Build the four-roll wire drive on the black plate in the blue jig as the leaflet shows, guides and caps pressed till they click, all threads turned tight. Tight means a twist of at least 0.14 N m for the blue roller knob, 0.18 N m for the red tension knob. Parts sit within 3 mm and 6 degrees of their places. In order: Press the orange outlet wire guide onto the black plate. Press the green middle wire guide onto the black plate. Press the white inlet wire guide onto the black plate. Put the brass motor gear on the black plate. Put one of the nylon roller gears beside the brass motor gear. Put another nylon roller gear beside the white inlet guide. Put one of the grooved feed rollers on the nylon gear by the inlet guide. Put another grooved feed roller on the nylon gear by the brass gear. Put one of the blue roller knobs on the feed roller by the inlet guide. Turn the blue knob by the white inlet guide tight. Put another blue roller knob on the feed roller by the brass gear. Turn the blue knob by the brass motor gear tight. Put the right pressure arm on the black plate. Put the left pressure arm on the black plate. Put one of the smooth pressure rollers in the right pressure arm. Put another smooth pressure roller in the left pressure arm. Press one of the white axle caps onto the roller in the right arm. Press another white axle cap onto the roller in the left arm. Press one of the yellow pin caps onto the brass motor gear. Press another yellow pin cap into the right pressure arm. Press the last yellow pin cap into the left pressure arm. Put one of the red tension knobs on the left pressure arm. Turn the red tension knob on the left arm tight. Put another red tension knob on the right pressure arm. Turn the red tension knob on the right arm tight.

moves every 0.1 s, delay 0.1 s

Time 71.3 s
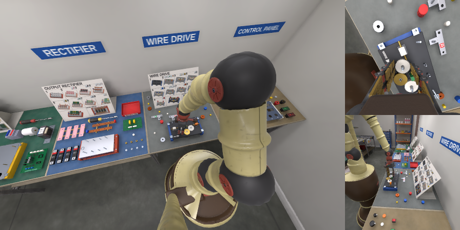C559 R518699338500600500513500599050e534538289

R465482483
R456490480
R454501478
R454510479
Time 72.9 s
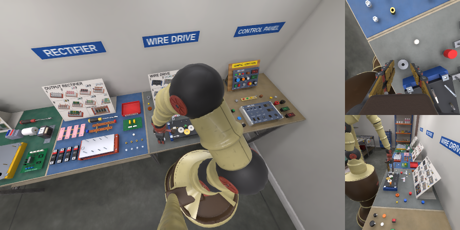C559 R483709323500600500513500599050e514544290

R502514501
R502514500
R501509500
hold
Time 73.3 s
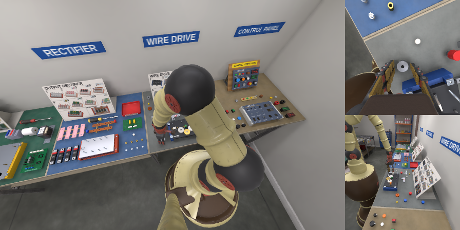C559 R484714323500600500513500599050e512547293

hold
hold
hold
R501499500500501500476
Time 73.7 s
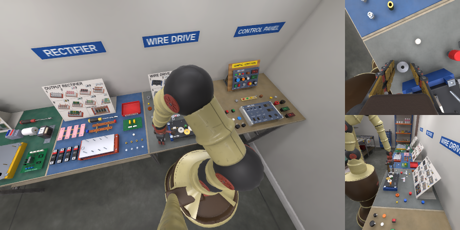C559 R484714323500600500513500599050e511548294

hold
hold
hold
hold
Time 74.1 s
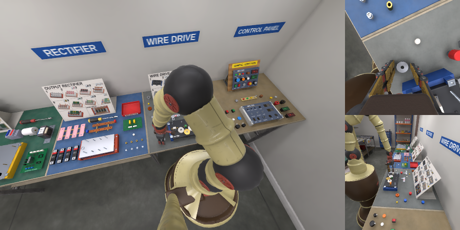C559 R484714323500600500514500599047e511548294

hold
hold
hold
hold
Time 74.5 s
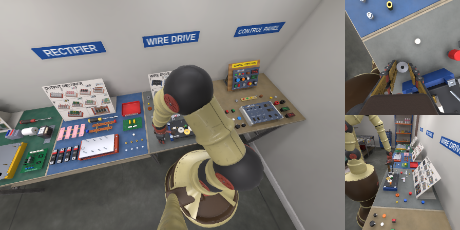C559 R484714323500600500514500599036e511548294

hold
hold
hold
R501484499
R503468500
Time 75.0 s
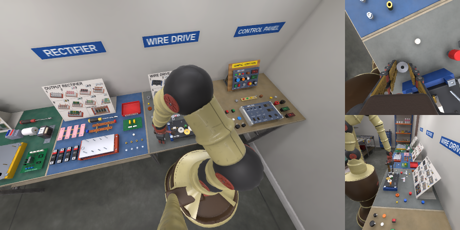C559 R484714323500600500514500599035e511548294

R512456504
R523455507
R534460513
R543468518
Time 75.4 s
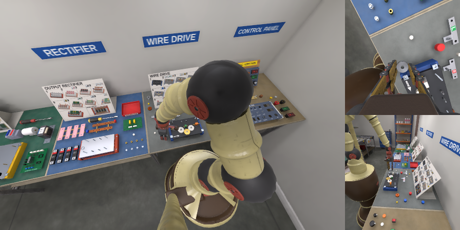C559 R490697326499600500514500599035e522539285

R548478520500500499500
R548485520
R543493518
R537498515
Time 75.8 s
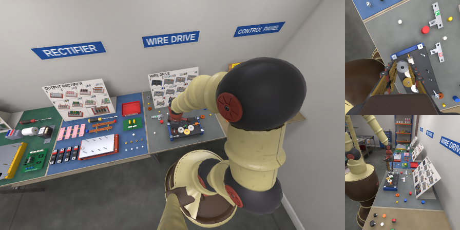C559 R508689334498600500514501599035e534534279

R528503511
R519506507
R510507503
R504505500
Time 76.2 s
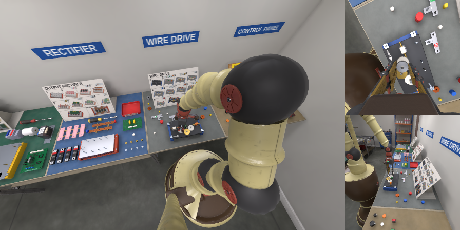C559 R518691338500600500514500599035e536535282

R501503499
hold
R501500499
hold
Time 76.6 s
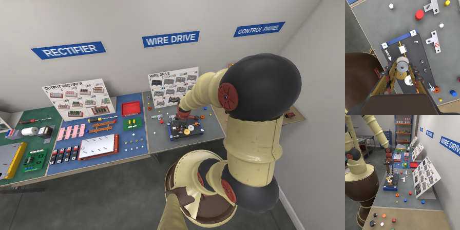C559 R518693338500600500514500599035e536536283

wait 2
R501499500
R502502500
R502504500
R501504499
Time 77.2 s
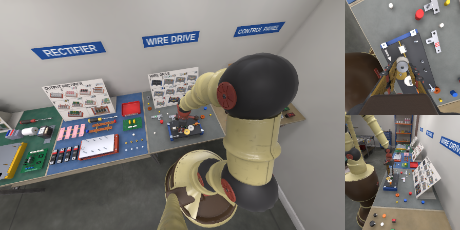C559 R518694338500600500514500599035e536536284

R501503499
R501503499
R501503500
R502501500
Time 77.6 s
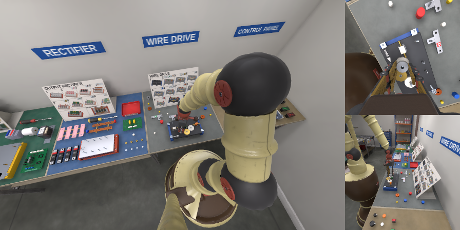C559 R518696338500600500514500599035e535537286

R502499499
R501499498
R500499499
hold
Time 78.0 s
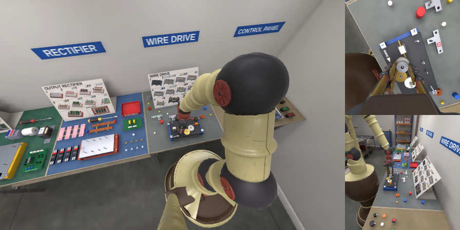C559 R518697338500600500514500599035e535537287

R500499500
hold
R501499500
hold
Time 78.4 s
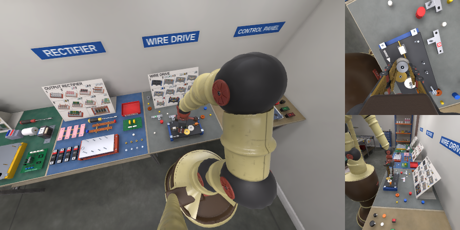C559 R518697338500600500514500599035e535537287

R502499500
R502499499
R502500499
R501500499
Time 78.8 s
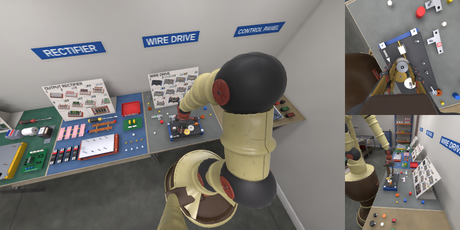C559 R518697338500600500514500599035e535537287

R501500499
R501500499
R501501499
R501502499
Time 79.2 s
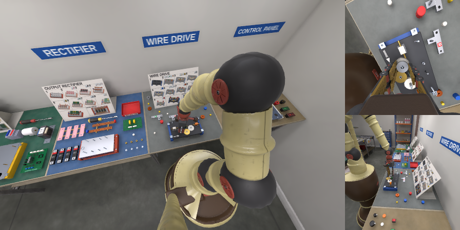C559 R518698338500600500514500599035e535538288

R501503499
R501503499
R501502499
hold
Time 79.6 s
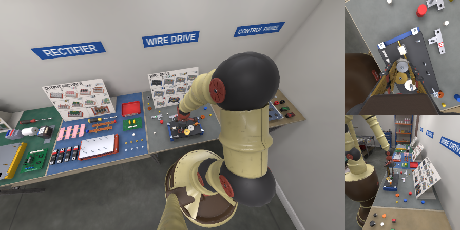C559 R518700338500600500514500599035e534539290

hold
R501498499
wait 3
R501499499500500500510
R501499499500500500507
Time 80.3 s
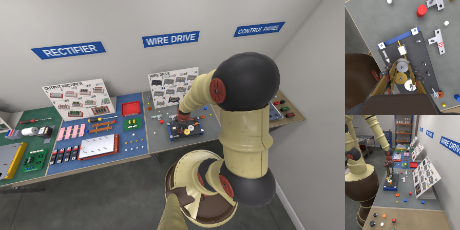C559 R518699338500600500514500599035e534539289

hold
hold
hold
hold
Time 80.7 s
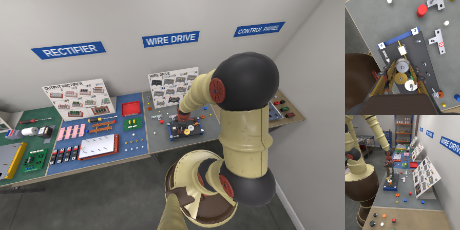C559 R518700338500600500514500599042e534539289

R500495500
R498488502
R493482506500502501500
R483482513500507501500
R475485519500512501500
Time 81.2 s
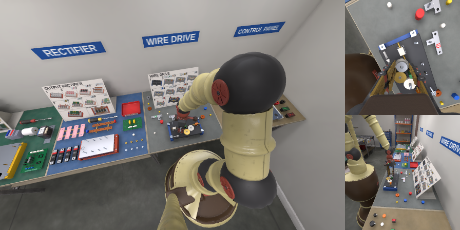C559 R517696339500600500515500599042e535537287

R472490520500516501500
R473493519500519501500
R476495518500519502500
R478495517501519502500
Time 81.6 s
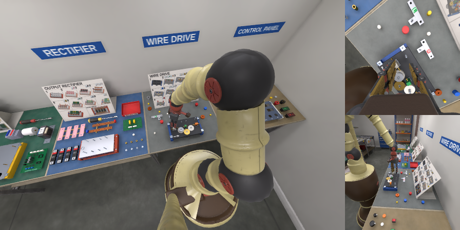C559 R505692348499600500536500593042e531538290

R480496516501519502500
R480497516501519501500
R480498516501519501500
R481497516501519502500
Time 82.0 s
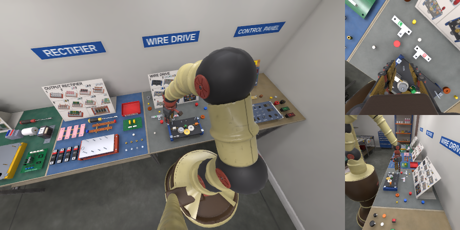C559 R496691355498600502561500580042e527539294

R482497515501519502500
R483498514501519501500
R483499515501518501500
R483499515501518501500
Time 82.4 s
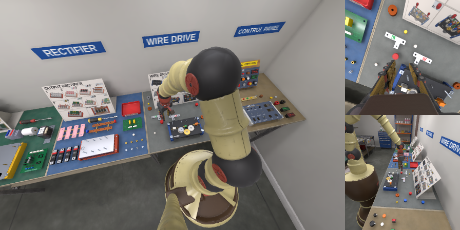C559 R488690362498600503580500559042e523541298

R483499515501519501500
R484499514501519501500
R485499515502519501500
R485500514502519501500
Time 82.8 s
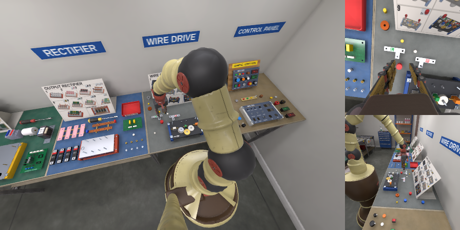C559 R480691368498600505594500535042e518544303

R485500514501519501500
R485500515501519500500
R485500515502519500500
R485500515502518500500
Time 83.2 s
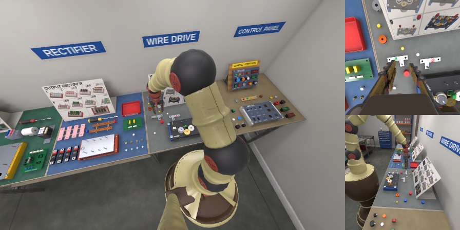C559 R474691375500600507600500508042e514547307

R485500515501518501500
R485501516501519501500
R486502515501519500500
R486502516502519500500
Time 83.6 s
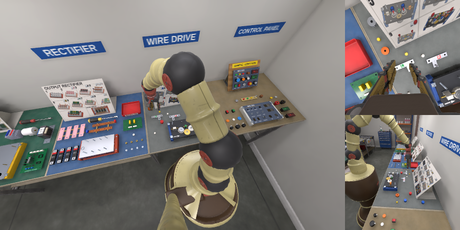C559 R467692382502600508598500480042e509552311

R486501516502519500500
R485501516502519500500
R485502517501519500500
R486503518501518500500
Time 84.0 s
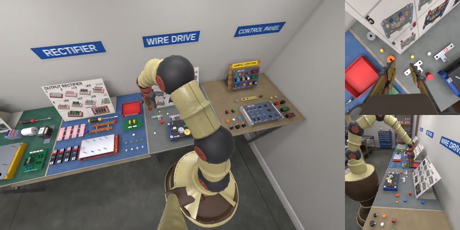C559 R460694389505599509589500454042e504557316

R487503518501518500500
R486503519501519499500
R486504520501519499500
R486506521502519500500
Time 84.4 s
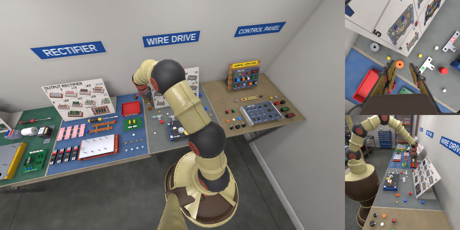C559 R454696397508599508573499431042e499564322

R486506522502519500500
R487507523501518500500
R487508526501518499500
R489511528501517499500
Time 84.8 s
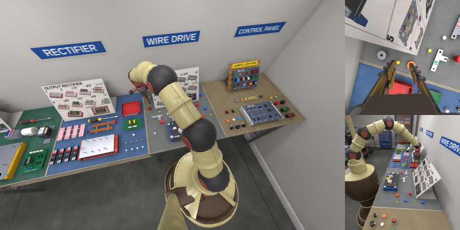C559 R448699406512599507551500414042e493574329

R490513530501515500500
R493513529501511500500
R497512525
R500509519501501501500
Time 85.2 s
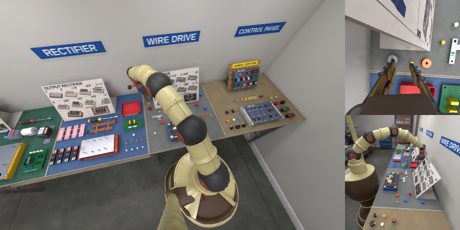C560 R444705419515599504531499405042e489589338

R502506513
R503503508
hold
R501499500
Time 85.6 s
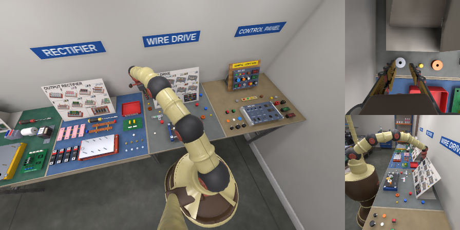C560 R443709425514599504530499405042e488597342

hold
R501498499
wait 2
R502497499
hold
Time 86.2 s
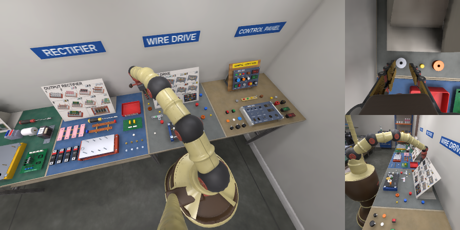C560 R443709426514599504530500405042e488597342

hold
hold
R501498499500500500508
hold
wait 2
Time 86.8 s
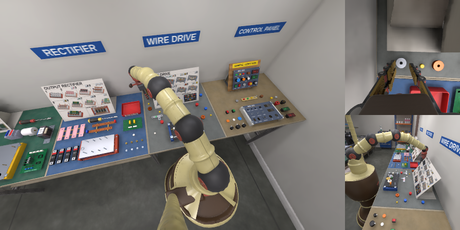C560 R443709426514599504530500405042e488597342

hold
hold
R503500500
R506506502
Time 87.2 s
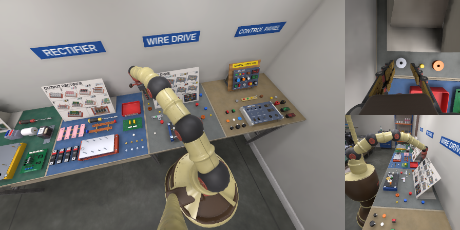C560 R443709426514599504530500405050e488597342

R507511504
R505511502
R503507500
hold
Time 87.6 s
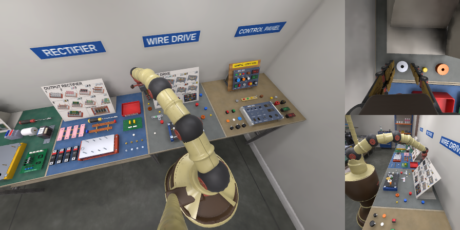C560 R445713427514599504530500405050e489600343

hold
R501498499
hold
R501499499500500500475
